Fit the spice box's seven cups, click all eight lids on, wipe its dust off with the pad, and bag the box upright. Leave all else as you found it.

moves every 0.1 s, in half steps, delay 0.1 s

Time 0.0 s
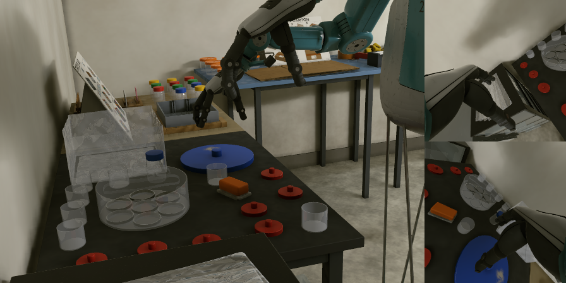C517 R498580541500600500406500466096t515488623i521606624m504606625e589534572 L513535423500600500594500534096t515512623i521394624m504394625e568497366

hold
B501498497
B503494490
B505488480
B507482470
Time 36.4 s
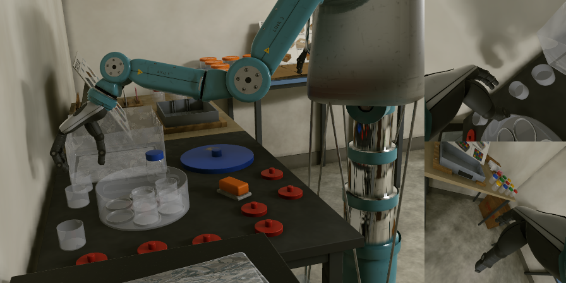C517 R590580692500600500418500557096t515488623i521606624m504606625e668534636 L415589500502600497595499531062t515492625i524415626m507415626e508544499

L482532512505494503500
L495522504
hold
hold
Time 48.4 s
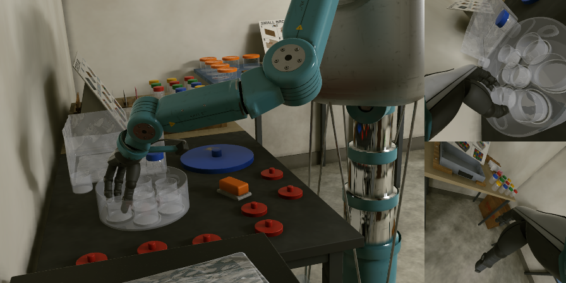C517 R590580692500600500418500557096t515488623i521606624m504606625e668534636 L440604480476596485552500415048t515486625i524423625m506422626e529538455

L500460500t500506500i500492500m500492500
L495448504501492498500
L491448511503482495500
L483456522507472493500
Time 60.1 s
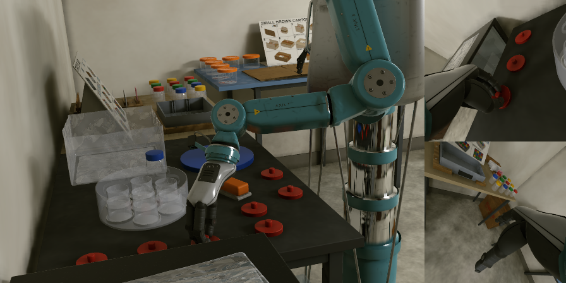C517 R590580692500600500418500557096t515488623i521606624m504606625e668534636 L486610447500600500542500591012t516465622i524438624m506438624e570550468

Li499501500m500501500
Lt500498500i500501500m500501500
Li500502500m500502500
Lt500498500
hold
Lt500497499i500502500m500502499
L499498502
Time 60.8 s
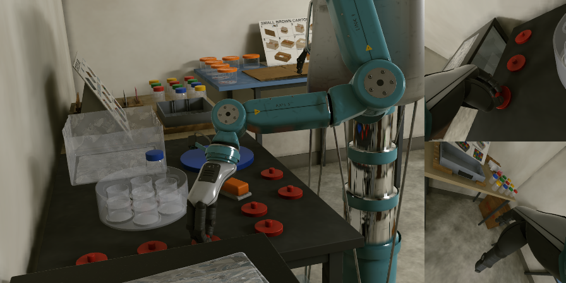C517 R590580692500600500418500557096t515488623i521606624m504606625e668534636 L486610447500600500542500591008t516463623i524440624m506440624e570550468

L499482502
L494462506
L482442517500502500500t500497500e484496487
L466432533e467500488
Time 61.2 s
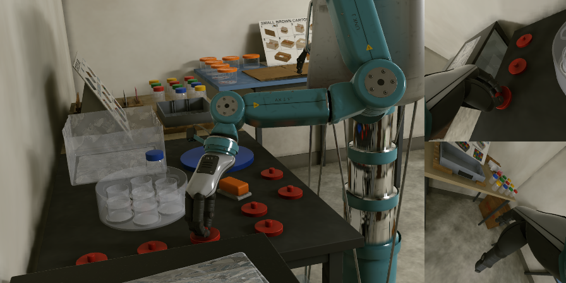C517 R590580692500600500418500557096t515488623i521606624m504606625e668534636 L484603449500600500543500590007t516463622i524440624m507440624e569550466

L450432546500504500500i499502500m500502500
L441438557m500503500
L434452564501504498500t500496499i499503500
L429466568501504498500
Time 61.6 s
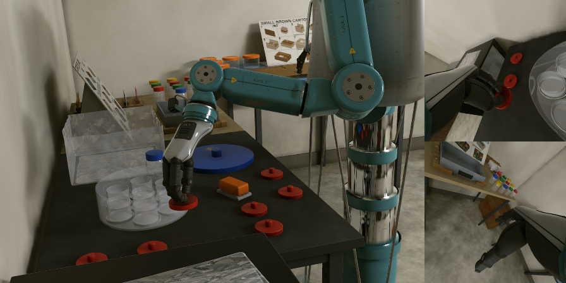C517 R590580692500600500418500557096t515488623i521606624m504606625e668534636 L474591458500600500545500590007t516463623i523440625m507441625e560552467

L425480570500504500500t500495498i500503499m500503499e414506529
L425488570500504500500i500504499e416502533
L425492573500504500500m499504499e417500541
L424492575500504500500
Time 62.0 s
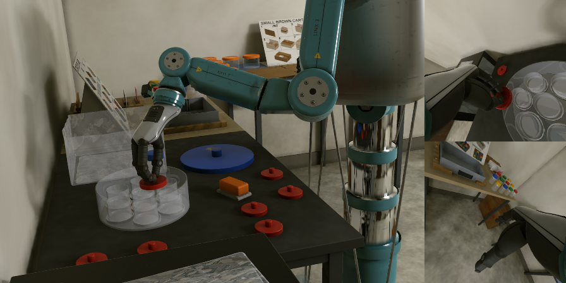C517 R590580692500600500418500557096t515488623i521606624m504606625e668534636 L459587473500600500547500588006t516463623i524441625m507441625e541553473

L424494575500504500500t500494499
L426498571502504501500i499502499m500503499
L434506564502504501500
L446516553
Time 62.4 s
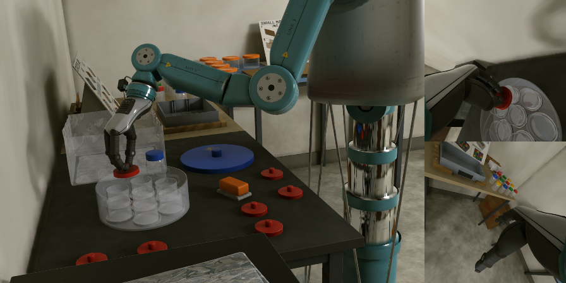C517 R590580692500600500418500557096t515488623i521606624m504606625e668534636 L443586489501600500550500587006t516463623i523442625m506442625e525552485

L465524534499502502500t501493498i500504499
L485526516
L497518505
L500506500502502501500
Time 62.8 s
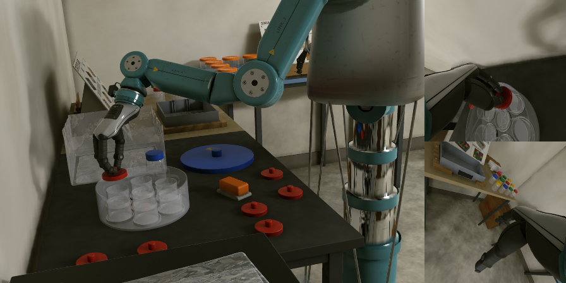C517 R590580692500600500418500557096t515488623i521606624m504606625e668534636 L436591495500600499550500586005t516462623i524442625m506442625e518550492

hold
hold
L501516503
L501530506
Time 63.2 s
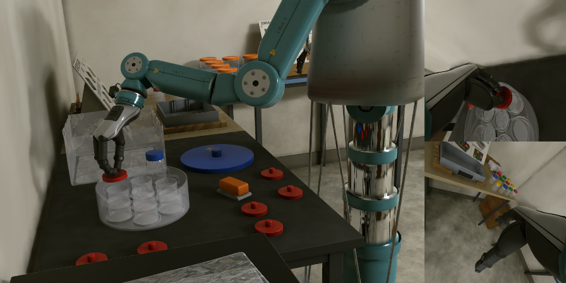C517 R590580692500600500418500557096t515488623i521606624m504606625e668534636 L436592495500600500551500586005t516462623i524442625m506442625e518550492

L501536506
L502532501
L500528500
L500524500
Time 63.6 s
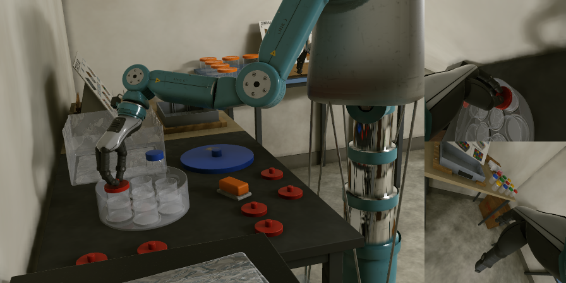C517 R590580692500600500418500557096t515488623i521606624m504606625e668534636 L436598496500600500551500586005t516462623i524442625m506442625e519551493

L500522500
L502524501
L502530501
L502534501
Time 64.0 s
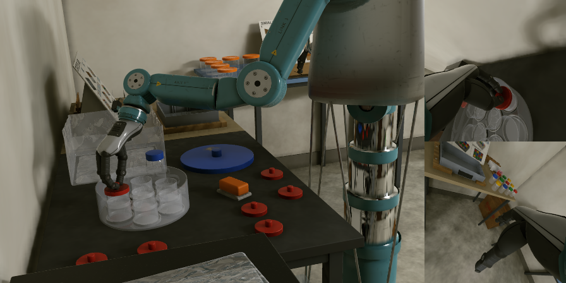C517 R591580693500600500418500557096t515488623i521606624m504606625e668534636 L436600496499600500551501586005t516462623i524443625m506442625e519551494

hold
L504530501
L504516501
L504504501e501500491
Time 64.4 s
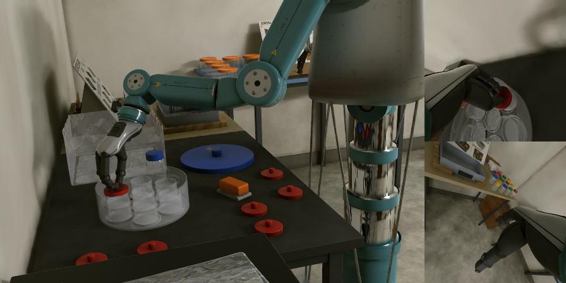C517 R591581692500600500418500557096t515488623i521606624m504606625e668534636 L436600496499600500551501586005t516462623i524443625m506442625e519551494

L504502501t500494498m500504498
L503502499
L503502499
hold
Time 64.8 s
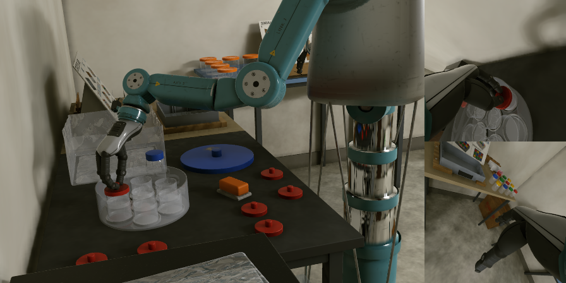C517 R590580692500600500418500557096t515488623i521606624m504606625e668534636 L436600496500600500551500586005t516463623i524443625m506442625e519551493

hold
Lt500495498i499502499m500503499
L500500500t500498500i500501500m500501500
Lt500501500i500499500m500499500
L500500500t500501500i500499500m500499500
Lt500502500i500498500m500498500
L501496498t500502500i500497500m500497500
L501480496t500506500i500493500m500494500
L499462490500504500500t500508500i500493500m500493500
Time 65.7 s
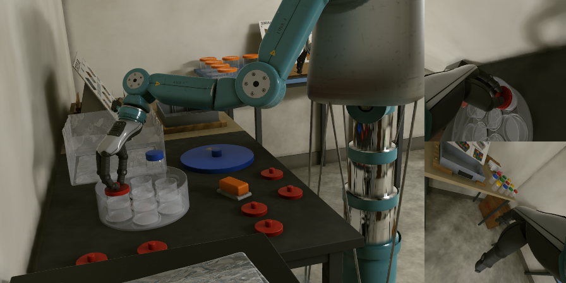C517 R590580692500600500418500557096t515488623i521606624m504606625e668534636 L437600496500600500551500586010t516465624i524440625m506439625e519551493

L497454465500514500500
L498458438500524500500t500505501
L497470414500528500500i500498501
L496486401500530500500
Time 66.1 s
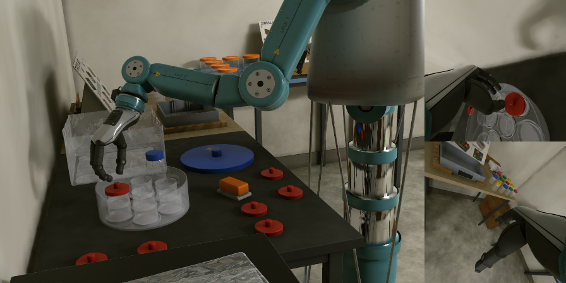C517 R590580692500600500418500557096t515488623i521606624m504606625e668534636 L436590486500600500561500579025t515473624i524433625m506433625e522549481

L495494396500532500500
L496498394500532500500
L496500394500532500500
L496502394500532500500
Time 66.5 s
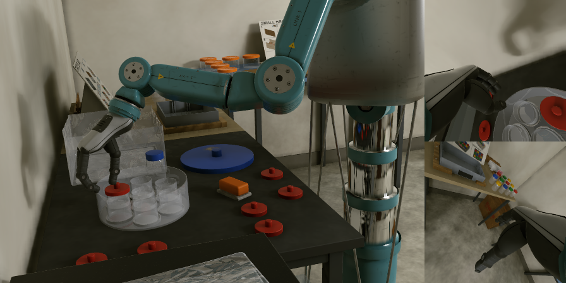C517 R590580692500600500418500557096t515488623i521606624m504606625e668534636 L435589464500600500578500563027t515474625i524432626m506432625e527544464

L496506397500530500500
L497512400500530500500
L496526416500528500500
L497538436500524500500
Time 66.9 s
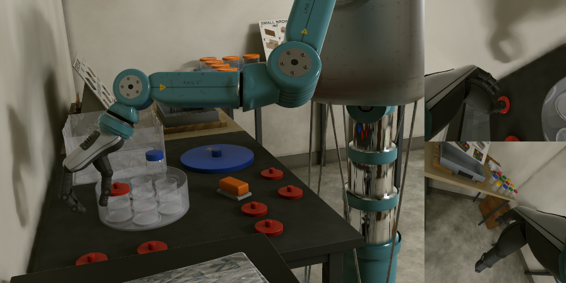C517 R590580692500600500418500557096t515488623i521606624m504606625e668534636 L434591445501600500589499546027t515474625i524432626m506432625e529538455

L500540464499514502500
L502534487499506502500
L501520498
hold
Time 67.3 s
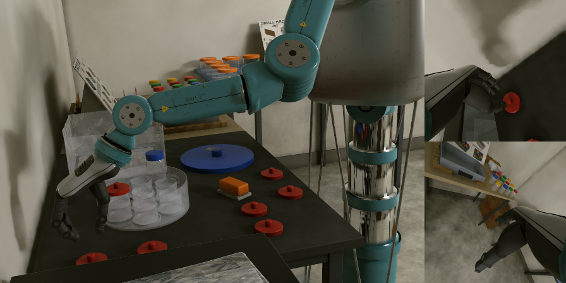C517 R590580692500600500418500557096t515488623i521606624m504606625e668534636 L434599436500600500594500535027t515474625i524432626m506432625e527536454

hold
hold
L499530502t500494500i500507500m500504501
L499560502
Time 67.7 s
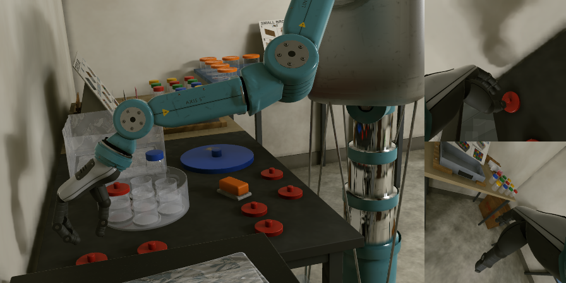C517 R590580692500600500418500557096t515488623i521606624m504606625e668534636 L434599436500600500594500535027t515474625i524432626m506432625e527536454

L501558503t500494500i500507499m500505500
L500538500t500495500i500507500m500506500
L501518498t500495500i500506500m500506500
L500506500t500495500i500506500m500506500
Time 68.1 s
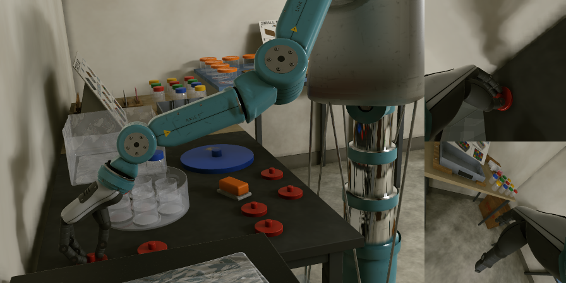C517 R590580692500600500418500557096t515488623i521606624m504606625e668534636 L434610436500600500594500535012t515467625i524441626m506439626e524538458

Lt500494499i500507499m500506499
Lt500500499i500502499m500506499
Lt500495499i499503499m500502499
Lt501491497i498503498m500503498
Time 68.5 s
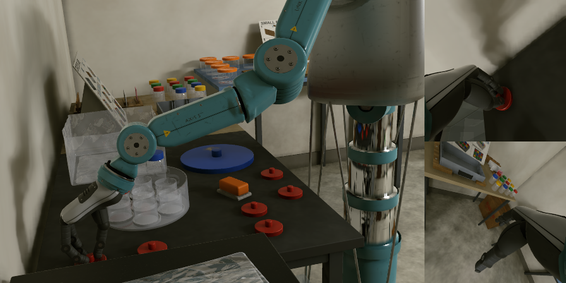C517 R590580692500600500418500557096t515488623i521606624m504606625e668534636 L433610436500600500594500535007t515466625i525445626m506444626e523538458

Lt501488497i498504499m500503498
L503502499m500504498
L503486502500502500500i499505498
L503468507500506500500
